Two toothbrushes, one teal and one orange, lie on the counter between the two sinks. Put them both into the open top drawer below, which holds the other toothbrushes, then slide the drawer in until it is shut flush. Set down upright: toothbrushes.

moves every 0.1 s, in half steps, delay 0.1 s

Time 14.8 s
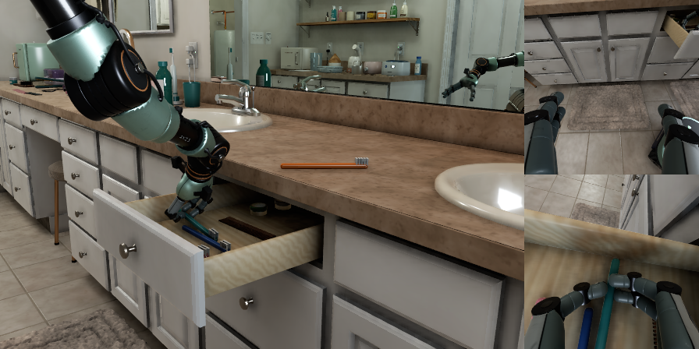C514 R459598532471582549567480572003t500487630i512505629m488510631e447514438 L292563537561563548556508418126t500575645i512426647m488426647e247506432

hold
R502502500
R502506502500496500500
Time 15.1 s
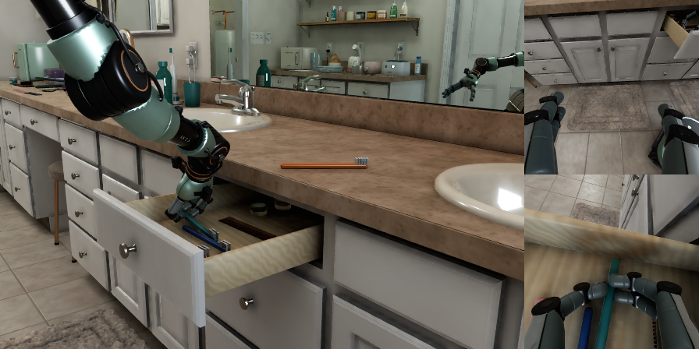C514 R459598532471582549567480572003t500487630i512505629m488510631e447514438 L292563537561563548556509418126t500575645i512426647m488426647e247506432

R500508502500494500500
R500510500
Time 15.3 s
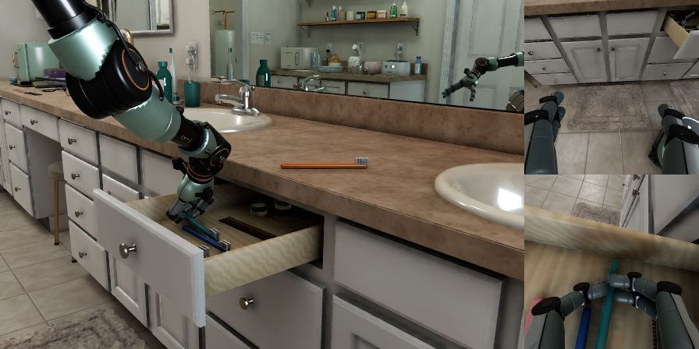C514 R459599532470582549565480573004t500487630i512505629m488510631e447513440 L292563537561563548556509418126t500575645i512426647m488426647e247506432

R502508500500498500500
R500508498500498500500
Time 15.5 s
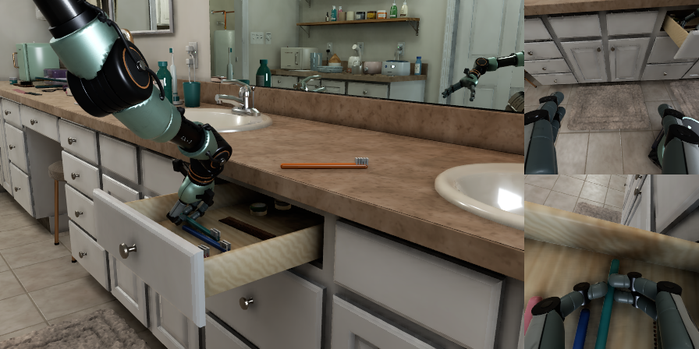C514 R459600533470582549565480574004t500486630i512505629m488510631e447513441 L292563537561563548556508418126t500575645i512426647m488426647e247506432

R500508500
R500510498
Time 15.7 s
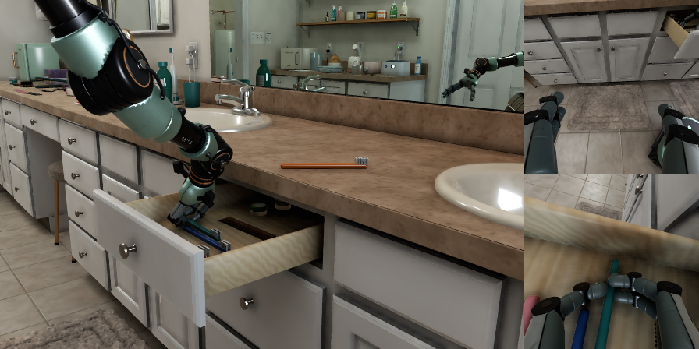C514 R459601533469582548564480574004t500486630i512505629m488510631e447512443 L292563537561563548556509418126t500575645i512426647m488426647e247506432

R500498496m500495498
R500496496
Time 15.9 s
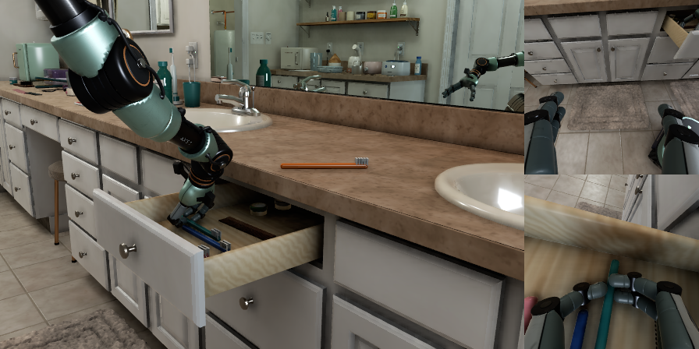C514 R459601533469582549564480574004t500486630i512505629m488510630e447512444 L292563537561563548556509418126t500575645i512426647m488426647e247506432

hold
hold
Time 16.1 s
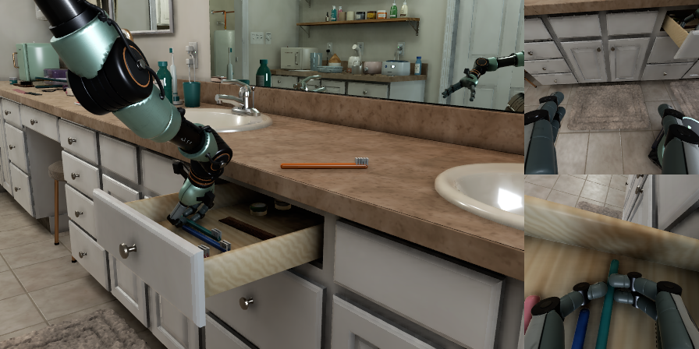C514 R459601533469582548564480574004t500486630i512505629m488509631e447512443 L292563537561563548556508418126t500575645i512426647m488426647e247506432

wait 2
Rt500503499m500496499
Rt500501500m500499500
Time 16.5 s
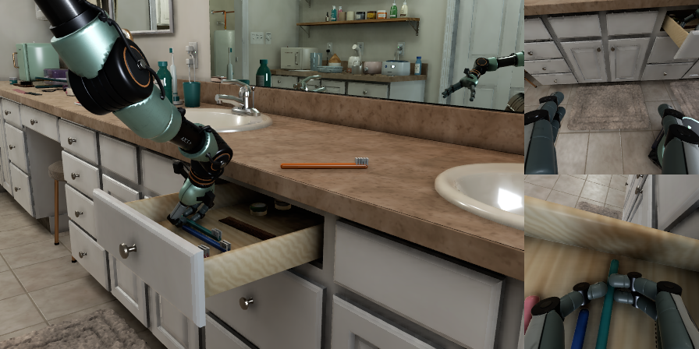C514 R459601533469582548564480574004t500486630i512505629m488509631e447512443 L292563537561563548556509418126t500575645i512426647m488426647e247506432

Rt500499500i500501500m500501500
Rt500498500i500503500m500502500
Rt500496499i500504500m500504499
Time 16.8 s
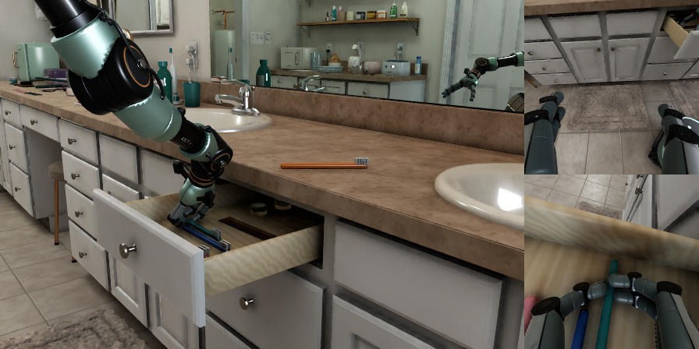C514 R459601533469582548564480574004t500486630i512505629m488510631e447512443 L292563537561563548556509418126t500575645i512426647m488426647e247506432

Rt500495499i500505500m500505499
Rt500495500i500510501m500507500
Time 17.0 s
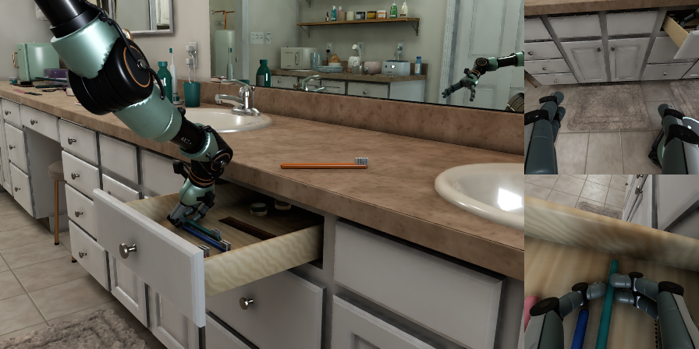C514 R459601533469582548564480574008t500484630i512507629m488511631e447512443 L292563537561563548556509418126t500575645i512426647m488426647e247506432

Rt500498500i500510501
hold
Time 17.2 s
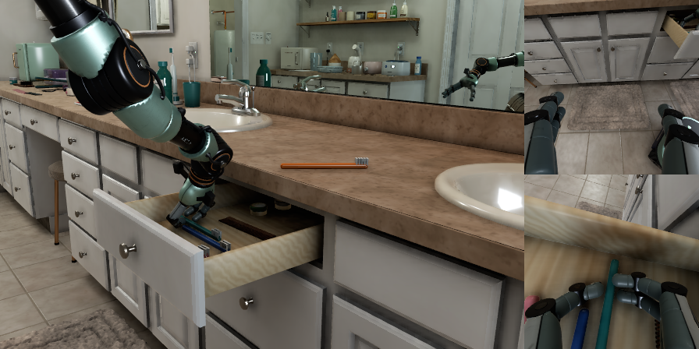C514 R459601533469582548564480574014t500481630i512510630m488515631e447512443 L292563537561563548556509418126t500575645i512426647m488426647e247506432

Rm500501500
hold
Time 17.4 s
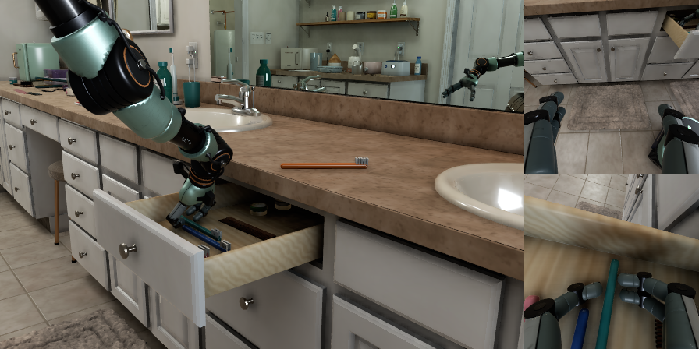C514 R459601533469582548564480574020t500480630i512516630m488518631e447512443 L292563537561563548556509418126t500575645i512426647m488426647e247506432

hold
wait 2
R502482494500502498500t500496500i500505500m500505500
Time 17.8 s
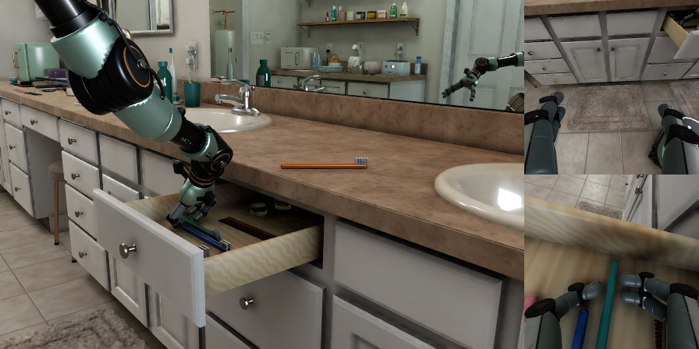C514 R459601533469582548564480574020t500481630i512518630m488518631e447512443 L292563537561563548556509418126t500575645i512426647m488426647e247506432

R504466488498508498500
R506464476494518496500i500504500
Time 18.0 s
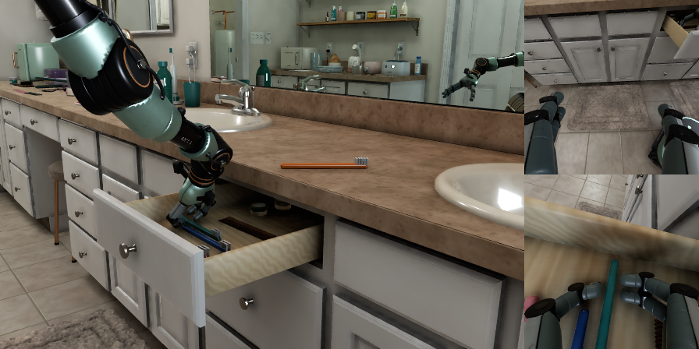C514 R460600532470582548564480574021t500480630i512519630m488518631e447513442 L292563537561563548556508418126t500575645i512426647m488426647e247506432

R507472466492528494500
R507474460494534492500
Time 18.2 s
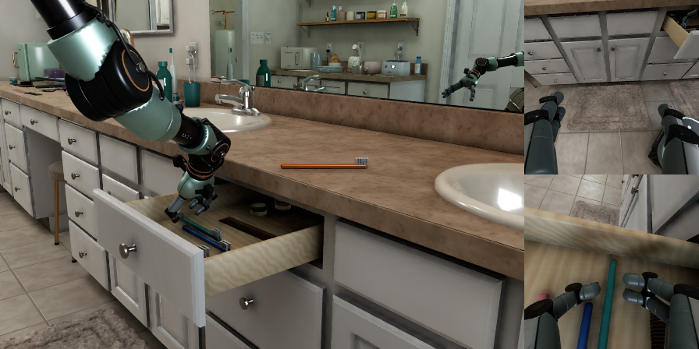C514 R460596530474584548568481570028t500477630i512522631m488522631e448514435 L292563537561563548556508418126t500575645i512426647m488426647e247506432

R505470462498536492500
R507462462502538494500
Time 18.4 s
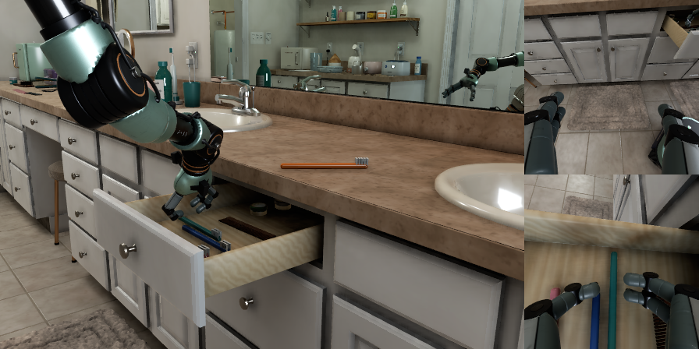C514 R461594526482586549576481562029t500477630i512522631m488523631e448515427 L292563537561563548556509418126t500575645i512426647m488426647e247506432

R509454462504538494500
R515448464506538496500
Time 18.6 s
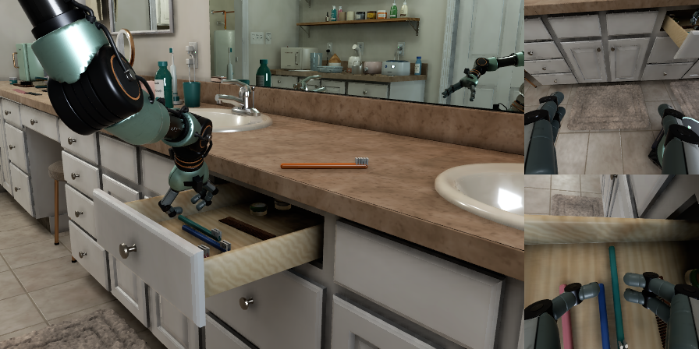C514 R462590523491586551583478552029t500477630i512522631m488523631e448516420 L292563537561563548556508418126t500575645i512426647m488426647e247506432

R521444466508538498500
R529438468508538498500
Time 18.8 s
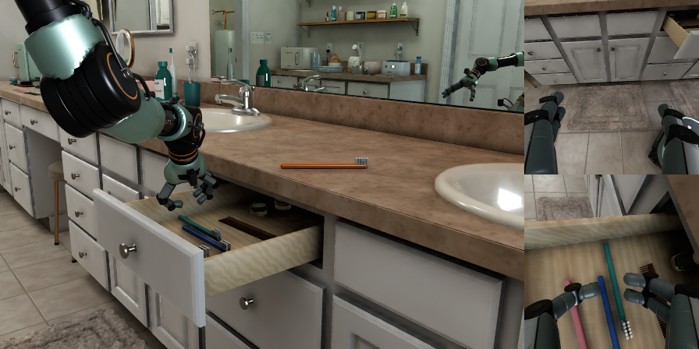C514 R464585519500585553589476539029t500477630i512523631m488523631e449515412 L292563537561563548556509418126t500575645i512426647m488426647e247506432

R538436469506538496500
R548436473504538496500
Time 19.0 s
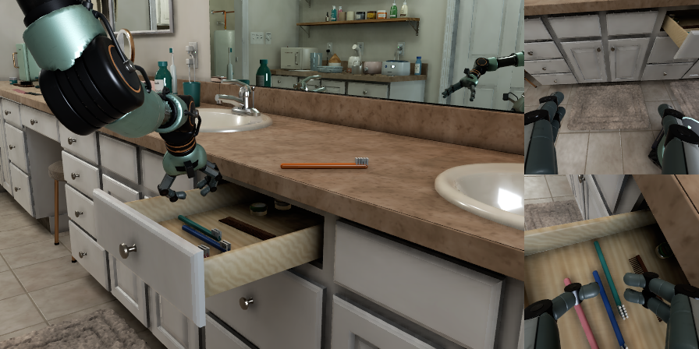C514 R467579515508583555593474526029t500477630i512523631m488523631e452512406 L292563537561563548556509418126t500575645i512426647m488426647e247506432

R552440477502538498500
R556444483500538500500
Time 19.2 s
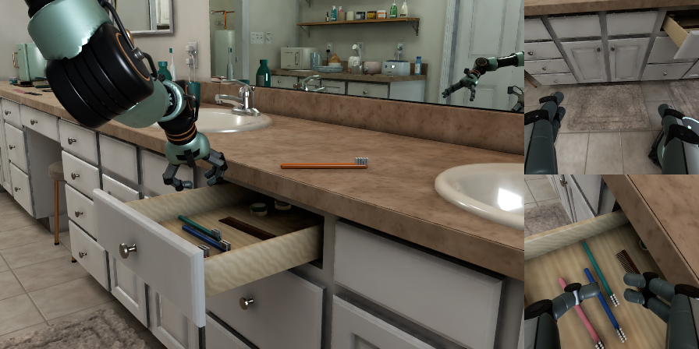C514 R472572513516582554595472513029t500477630i512523631m488523631e457509403 L292563537561563548556509418126t500575645i512426647m488426647e247506432

R556448485500540500500
R558454489502538500500
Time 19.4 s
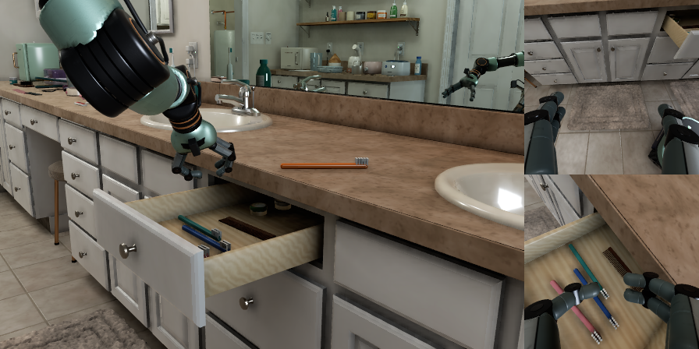C514 R478566511524582552596472500029t500477630i512523631m488523631e462505402 L292563537561563548556509418126t500575645i512426647m488426647e247506432

R558460491502538500500
R562464493500538500500
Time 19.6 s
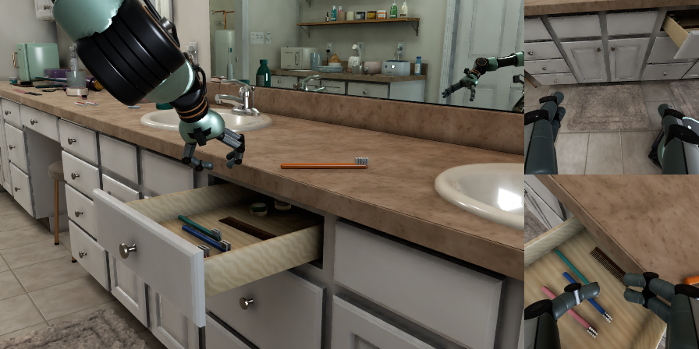C514 R484561509531582548595472487029t500477630i512523631m488523631e466502402 L292563537561563548556509418126t500575645i512426647m488426647e247506432

R566468495500540500500
R570476497500540502500
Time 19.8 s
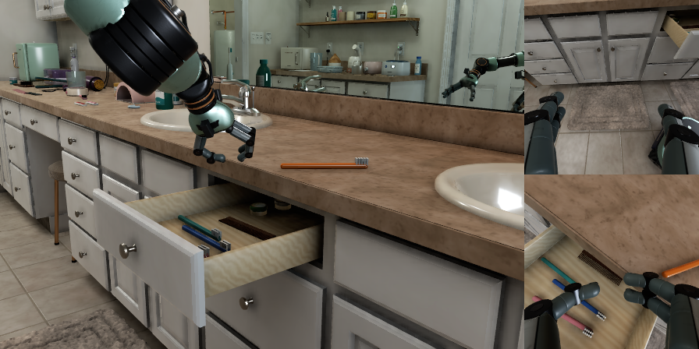C514 R490558509537582544593473474029t500477630i512523631m488523631e469499404 L292563537561563548556509418126t500575645i512426647m488426647e247506432

R572480499502538502500
R576484499502538502500
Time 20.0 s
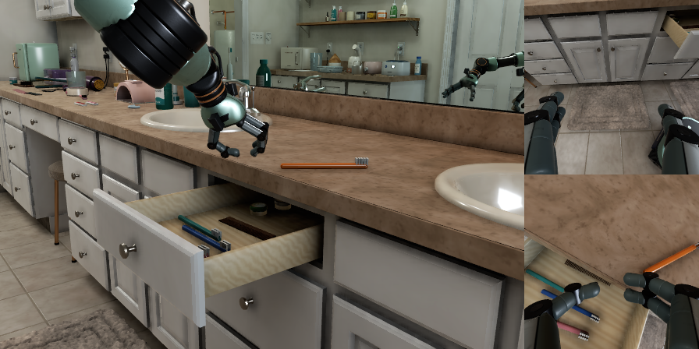C514 R498555508542582538588473461029t500477630i512523631m488523631e472498407 L292563537561563548556509418126t500575645i512426647m488426647e247506432

R578486499502538500500
R576492501500536500500
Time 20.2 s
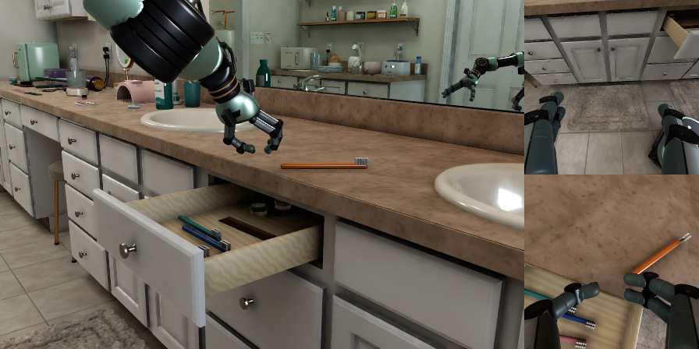C514 R506554508546582533582475449029t500477630i512523631m488523631e473497410 L292563537561563548556509418126t500575645i512426647m488426647e247506432

R576494501500538500500
R574496501500538498500
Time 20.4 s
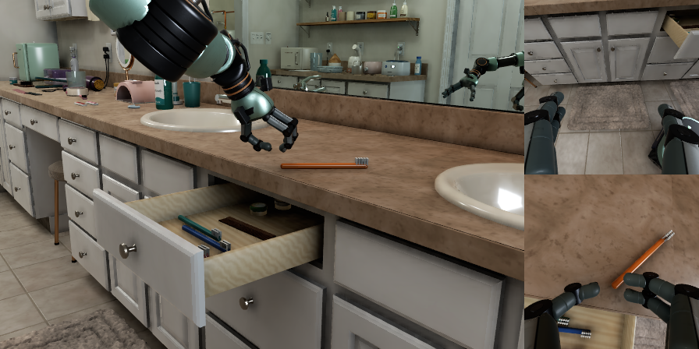C514 R514553508550583526574475438029t500477630i512523631m488523631e474497415 L292563537561563548556509418126t500575645i512426647m488426647e247506432

R574498501500538498500
R572498501502538500500
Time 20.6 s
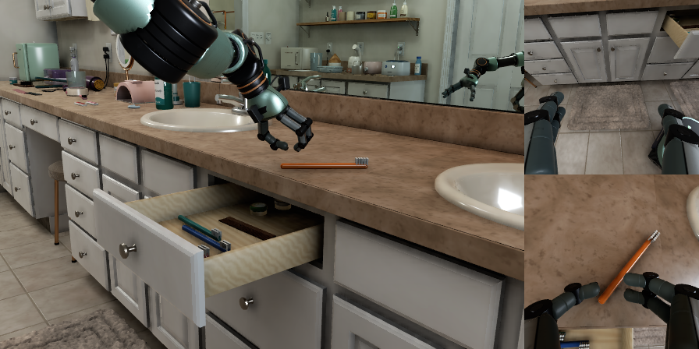C514 R523553509553583519565475428029t500477630i512523631m488523631e473498420 L292563537561563548556509418126t500575645i512426647m488426647e247506432

R574496501504538500500
R572494497506536500500
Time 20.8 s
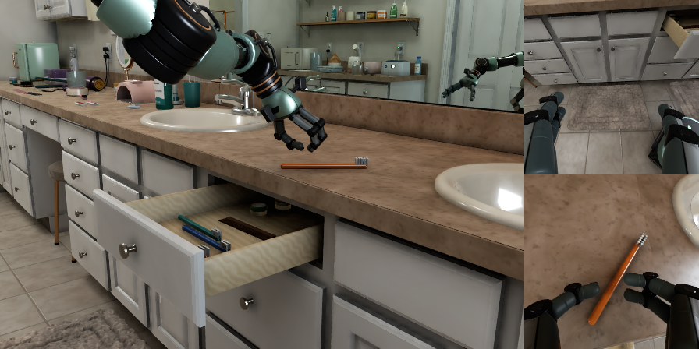C514 R530553509555583512555475420029t500477630i512523631m488523631e472498427 L292563537561563548556509418126t500575645i512426647m488426647e247506432

R568496495508534500500
R554504493508526500500
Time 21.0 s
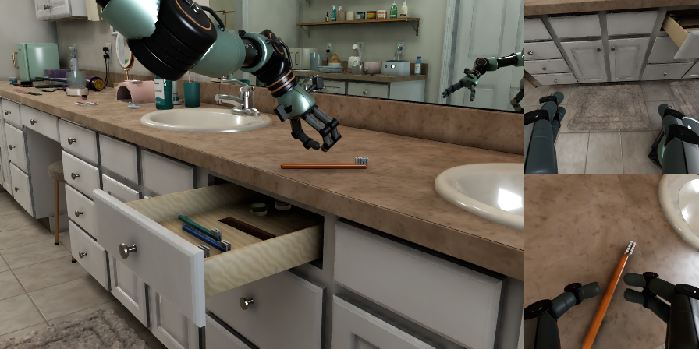C514 R538553508556583506543477413029t500477630i512523631m488523631e472497433 L292563537561563548556509418126t500575645i512426647m488426647e247506432

R536512495506518500500
R518510496504510498500
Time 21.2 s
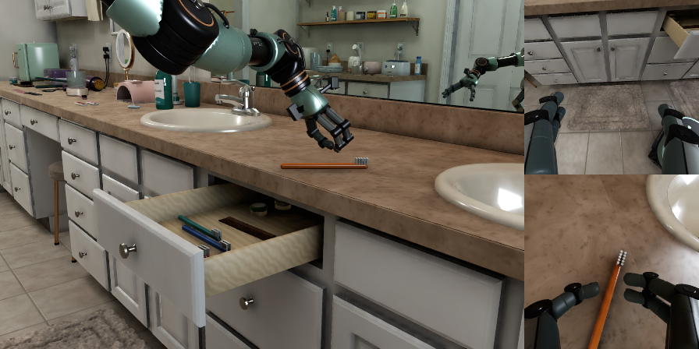C514 R544553508556583503534480408029t500477630i512523631m488523631e472495438 L292563537561563548556509418126t500575645i512426647m488426647e247506432

hold
hold
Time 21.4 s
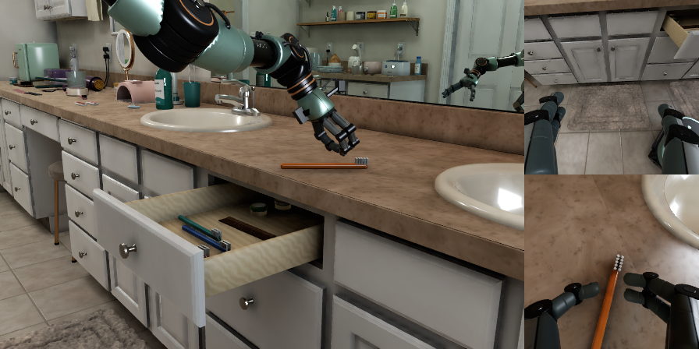C514 R547555508556583501530481407029t500477630i512523631m488523631e472495440 L292563537561563548556509418126t500575645i512426647m488426647e247506432

hold
hold
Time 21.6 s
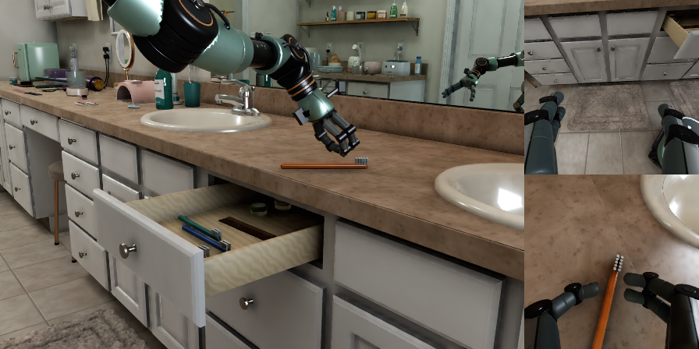C514 R547555508556583501530481406029t500477630i512523631m488523631e472495440 L292563537561563548556509418126t500575645i512426647m488426647e247506432

R502510496
R502522496498502500500
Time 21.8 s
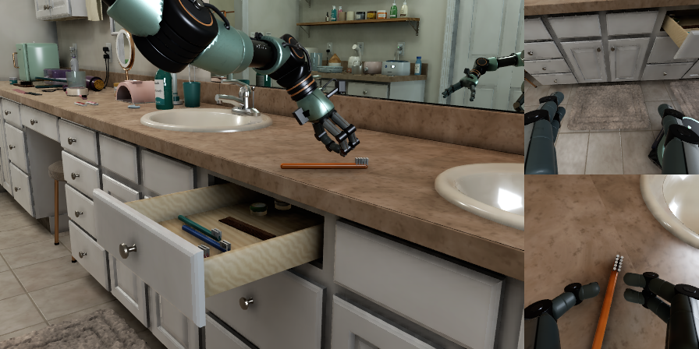C514 R547555508557582501530481406029t500477630i512523631m488523631e472495440 L292563537561563548556509418126t500575645i512426647m488426647e247506432

R500526494
R498522496
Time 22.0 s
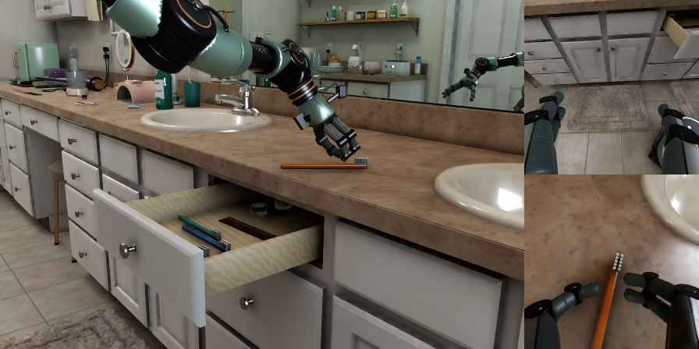C514 R547558507556583500529480406029t500477630i512523631m488523631e471495441 L292563537561563548556509418126t500575645i512426647m488426647e247506432

R498518496
R500514498
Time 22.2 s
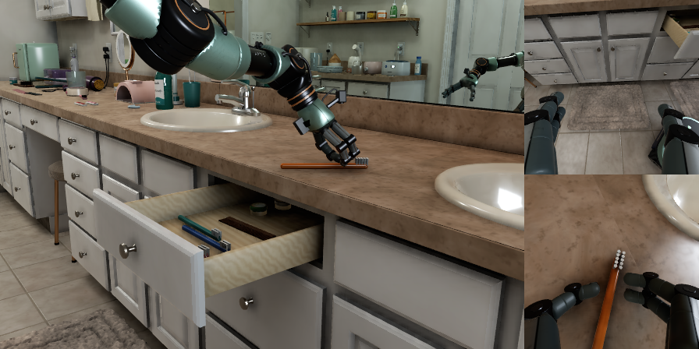C514 R547560507556583500529480406029t500477630i512523631m488523631e470496442 L292563537561563548556509418126t500575645i512426647m488426647e247506432

hold
hold
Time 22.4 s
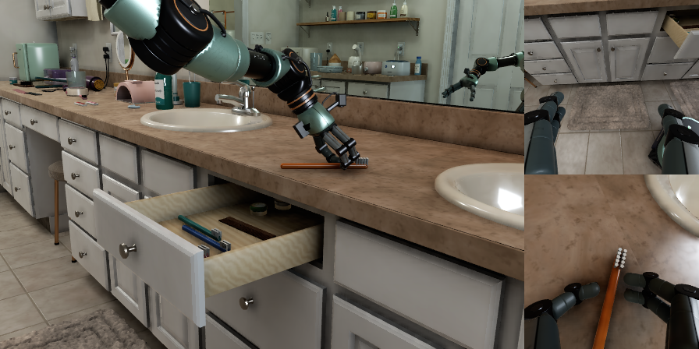C514 R547562507557582500529480406029t500477629i512523631m488523631e470496443 L292563537561563548556509418126t500575645i512426647m488426647e247506432

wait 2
Rt500506500i500496500m500495499
Rt500507500i500495500m500494499
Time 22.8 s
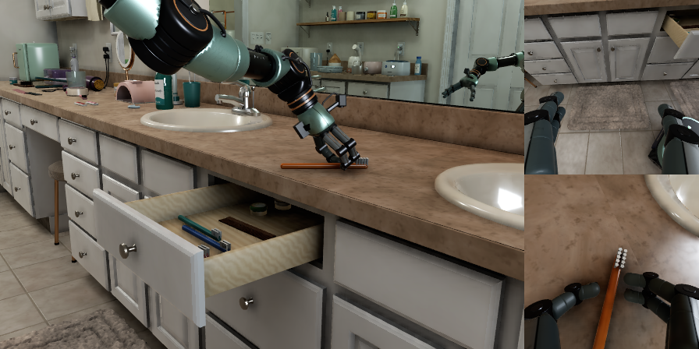C514 R547562507557582500529480406029t500477629i512522631m488523631e470496443 L292563537561563548556509418126t500575645i512426647m488426647e247506432

Ri500495500
Ri500495500m500495500
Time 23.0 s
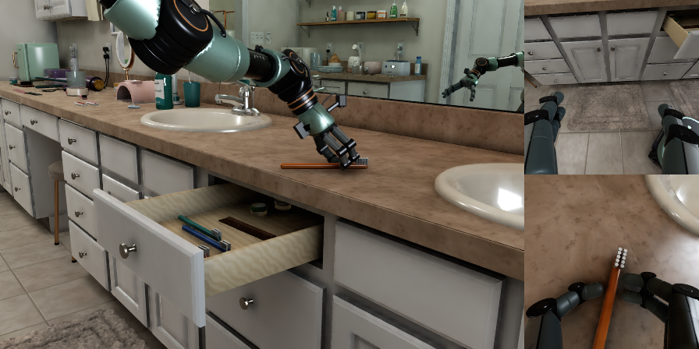C514 R547562507557582500529480406020t500482629i512519631m488519631e470496443 L292563537561563548556509418126t500575645i512426647m488426647e247506432

R498498498i500495500m500495500
Rt500501500i500495500m500495500
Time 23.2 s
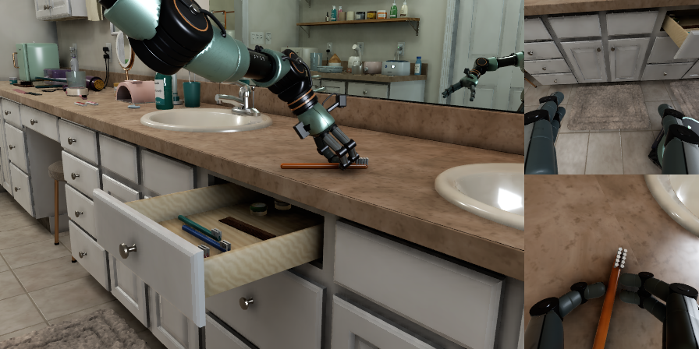C514 R547562507557582500529480406016t500484630i512517631m488516630e470496443 L292563537561563548556509418126t500575645i512426647m488426647e247506432

Rt500502500i500495500m500495500
Rt500503500i500495500m500495500
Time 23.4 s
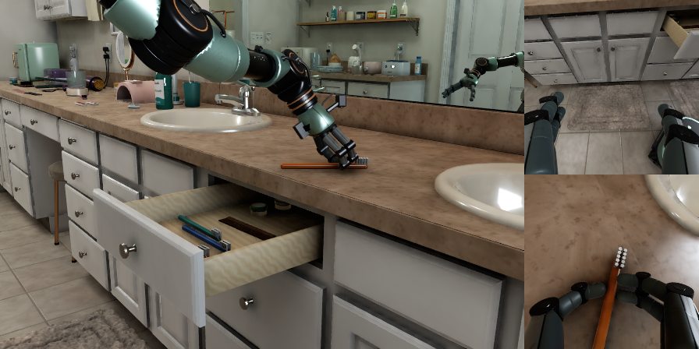C514 R547562507557582500529480406012t500484630i512514631m488513630e470496443 L292563537561563548556509418126t500575645i512426647m488426647e247506432

Rt500504500i500495500m500495500
Rt500504500i500495500m500495500
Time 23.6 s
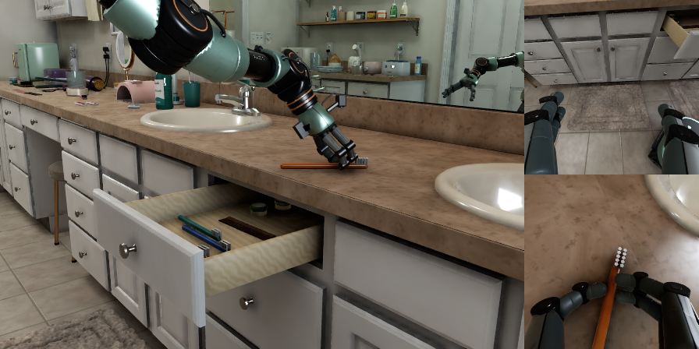C514 R547562507557582500529480406008t500486630i512511631m488511630e470496443 L292563537561563548556509418126t500575645i512426647m488426647e247506432

Rt500499500i500495500m500501500
Ri500495500
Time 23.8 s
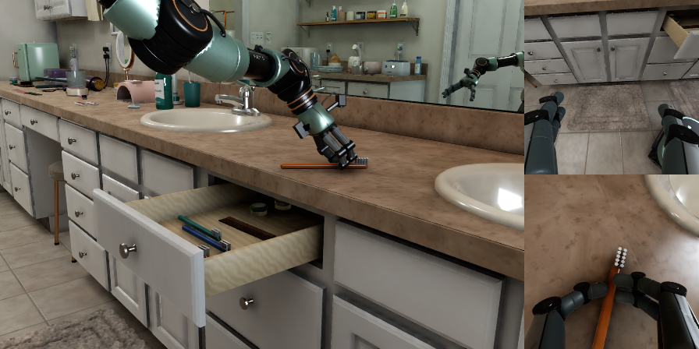C514 R547562507557582500529480406006t500487630i512508631m488510631e470496443 L292563537561563548556509418126t500575645i512426647m488426647e247506432

Rt500502498i500500499m500498498
Rt500505497i500499498m500496498
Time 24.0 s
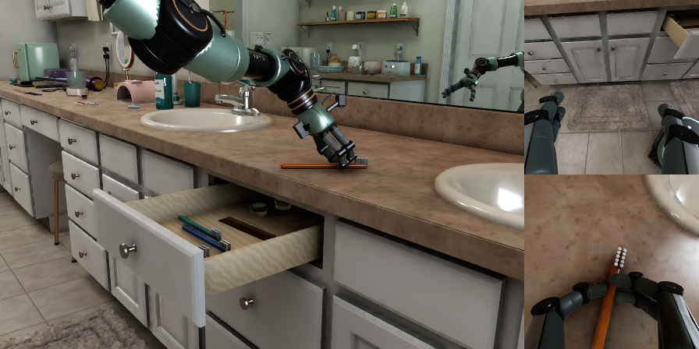C514 R547562507557582500529480406006t500485630i512506630m488511631e470496443 L292563537561563548556509418126t500575645i512426647m488426647e247506432

R500498498t500506497i500499498m500494498
R498486498t500504498i500499499m500496499
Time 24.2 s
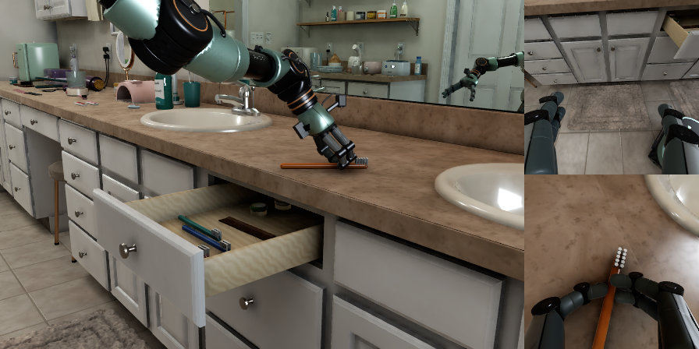C514 R547562507557582500529480406004t500487629i512506629m488511630e470496443 L292563537561563548556509418126t500575645i512426647m488426647e247506432

R494472496
R476466486496498498500t500502499i500501501m500496499
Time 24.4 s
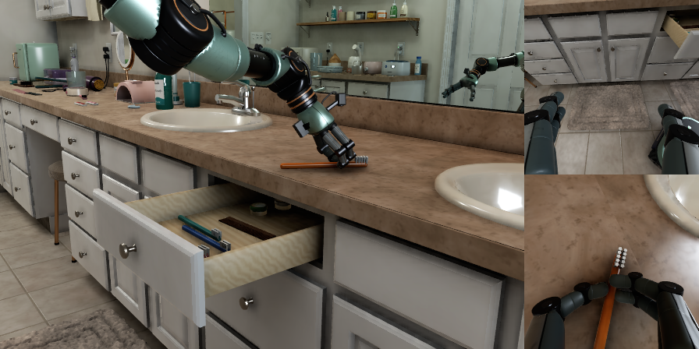C514 R547560507557583500529480406004t500487629i512505629m488511631e470496443 L292563537561563548556509418126t500575645i512426647m488426647e247506432

R450470475492496498500
R425480463492494496500m500496498
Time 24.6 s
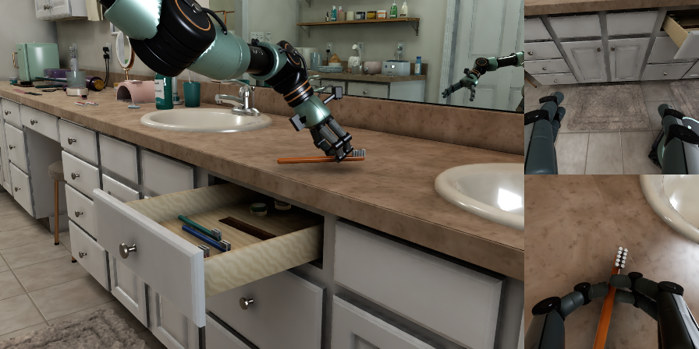C514 R544557505557582499530478407004t500487629i512506629m488511631e471496439 L292563537561563548556509418126t500575645i512426647m488426647e247506432

R411486453492492496500
R405490447494490496500t500503498m500495497
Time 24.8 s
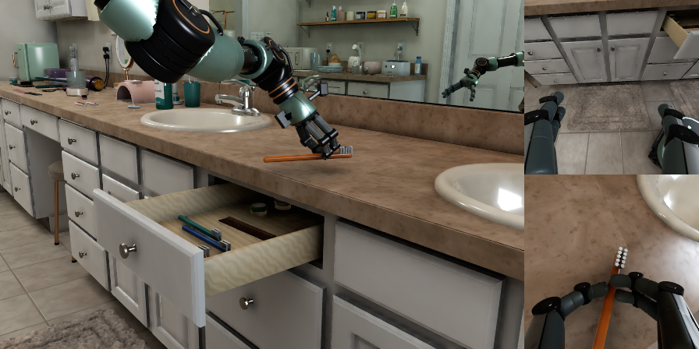C514 R536555502559581498532475408004t500487629i512506629m488511631e471498432 L292563537561563548556509418126t500575645i512426647m488426647e247506432

R401490446498488496500t500504498i500499499
R401494446500484496500
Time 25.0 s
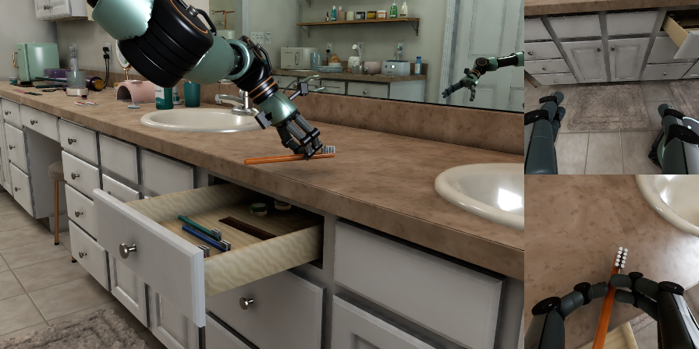C514 R526554496560580499535473410004t500487629i512506629m488511631e472499422 L292563537561563548556509418126t500575645i512426647m488426647e247506432

R401500446502484496500t500505497m500494497
R405508445504484494500
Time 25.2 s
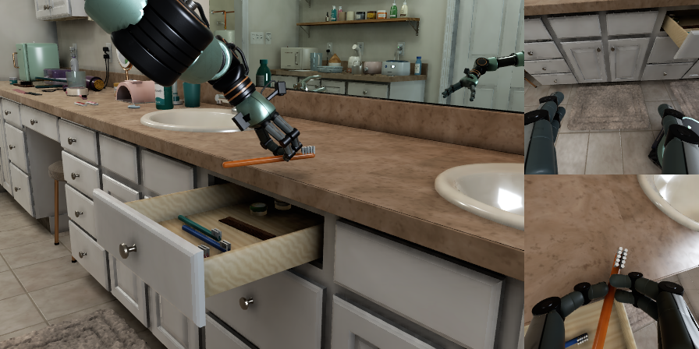C514 R515554491561579503540473413004t500487629i512506629m488511631e472498412 L292563537561563548556509418126t500575645i512426647m488426647e247506432

R409520447504484494500i500498500m500493497
R419546457502480498500
